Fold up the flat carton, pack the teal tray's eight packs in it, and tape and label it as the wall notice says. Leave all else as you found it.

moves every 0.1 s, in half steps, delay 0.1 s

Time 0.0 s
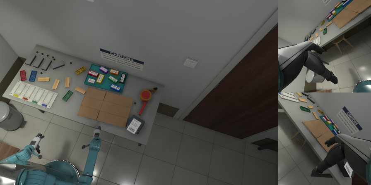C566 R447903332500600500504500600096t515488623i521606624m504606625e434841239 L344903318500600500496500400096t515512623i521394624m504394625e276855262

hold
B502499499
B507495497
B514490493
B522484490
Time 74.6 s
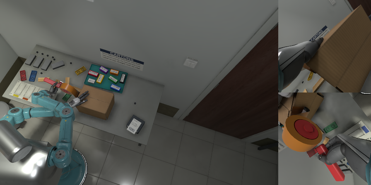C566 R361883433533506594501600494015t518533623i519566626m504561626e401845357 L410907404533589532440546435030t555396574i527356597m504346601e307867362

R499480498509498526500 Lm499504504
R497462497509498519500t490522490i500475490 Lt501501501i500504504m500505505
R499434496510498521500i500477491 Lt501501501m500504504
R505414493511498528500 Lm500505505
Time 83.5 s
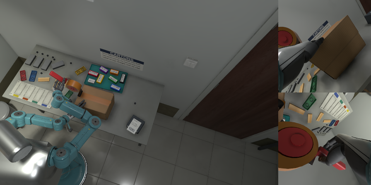C566 R382849426528502596426565520016t515529624i521560624m504561625e444854344 L407906381522592533450540423032t556396575i527355595m504344599e311871357

R501498502493500482500 L498532501i500502503m500502503
R501500502498500494500 L498524501i500504505m501506508
Li501505506m501508511
Li501507509
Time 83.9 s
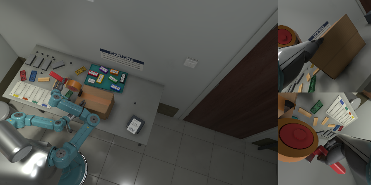C566 R382848426528502596435574517016t520530624i521561625m504560625e442849347 L407909381524590535451543424036t556396575i526351589m504341594e310873355

R504502502 Li501507509m501508511
R513496500501500510500 L497520500i501508509
R524490495503500519500t508527489i499484494m500492496 Li501508509m501509510
R541484489508500528500 Li501508509m501509510
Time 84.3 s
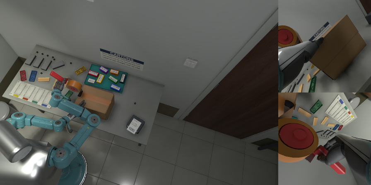C566 R383848425528502596433572518016t520530624i521561625m504560625e443849346 L407908381525590536452544424034t556396575i527353592m504342597e310873355

R551480485510502536500 Li501508509
R558482484510502539500t507528489 Li500509509m501510511
R559484483513500539500 Li500510509m501511512
R562488483513500539500 Li501509508
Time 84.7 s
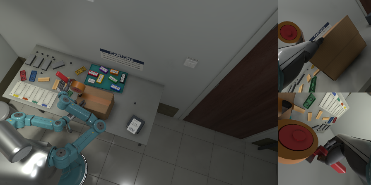C566 R394843422528502596418552523016t519530624i521561625m504560625e453852338 L407908381525590536452544424032t556396575i527354594m504344598e310873355

R562492483513502539500t507528489 Li501508507m501512512
R562496483511502538500 Li501507506m501512513
R564500482511502538500 Li500511510
R564506482513502539500 Li500510510
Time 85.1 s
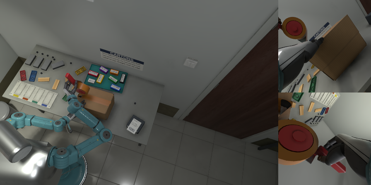C566 R407840418529501596407526527016t518530624i521560625m504561625e463856324 L407908381525590536452544424032t556396575i527354592m505343598e310873355

R562510483511502541500t506528489 Li500510511m500514514
R562500483514502538500t500526489 L497524500489500509500m500515515
R564498482513502536500t493523491i500480492m500498499 Li500510512m500515515
R565498481513500536500
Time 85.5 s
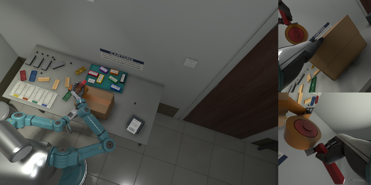C566 R420842414530502596405497530012t527532623i520563625m504557623e469861308 L407908381525590537452544424032t556396575i527355593m505344599e310873355

R565496481513500536500t493523491
R572498480511502538500 Li500512512m500515515
R581500478510502536500t496525490i498482493m501493497 Li500510511
R591498474512500535500t496526490i498481493 Lm500515516
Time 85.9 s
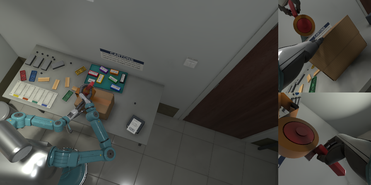C566 R434841409529502596409469528015t521531624i522562625m503560624e470865294 L407908381525589537452545425031t556396575i527355594m504345599e310873355

R601498471512500535500t497527489 Li500510511m500516516
R607500471512502535500m501491497 Li500511512m501517517
R609504470511502531500t498528489 Li500512512
R609506470509502526500 Li500512513m501518517
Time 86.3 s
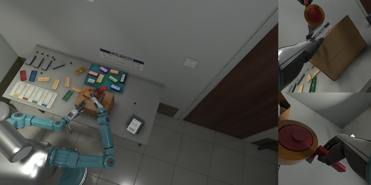C566 R456842402529501596420445525016t517530624i521561625m504561625e471864282 L407908381525589537452545425031t556396575i527355595m504345600e310873355

R609508470507502523500t500527490i499484494e517462464 Li500512512
R609510470506502519500e518460472 L494528500488500510500i500512512
R609512470507502518500 Lm501518517
R607514471506500519500t502527490i500487495m500490496 Li500512512
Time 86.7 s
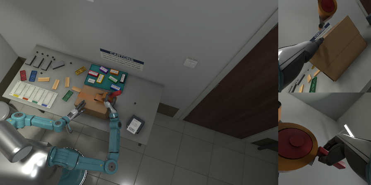C566 R478844395529501596429433522016t514529624i520559625m504562625e474857274 L407907381525589538452545425030t556396575i527356596m504346601e310873355

R607514471504500517500
R607514468504502517500t503526490i500488495
R606516470504502517500t504526491i499489495 Lm501517516
R597524475506502516500m501490496
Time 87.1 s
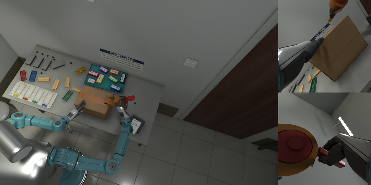C566 R503847387529501596440423519017t513528624i522558624m504562625e477851274 L407907381525589538452546425030t556396575i527356597m504346602e310873355

R585534479505502515500 Li500512511m501517515
R564550485504502510500t505528490i499489496
R542562490501500507500
R521572497t506529489m500489496 Li500512511m501517515
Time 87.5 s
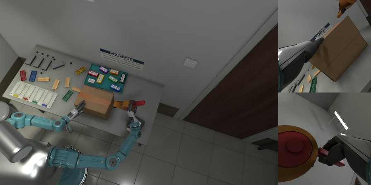C566 R516855383529500596445418517017t512528624i521558624m504562625e477853279 L407907381525589538452546425029t556396575i527357597m504347602e310873355

R508572501
R503562503
R503546503
R503524503t506528490
